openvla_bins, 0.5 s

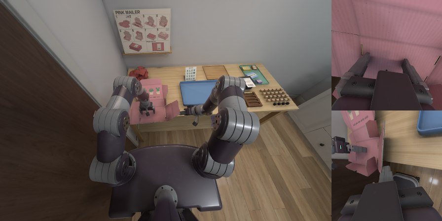R 119 21 853, -61 13 78, 79 0 62, 0. L -150 14 937, 0 47 88, 100 -6 3, 94. Base. Camera 1622, 0 -52 -85

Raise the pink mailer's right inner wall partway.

141 62 116 119 152 124 46 128 128 128 128 128 128 254 128 128 128
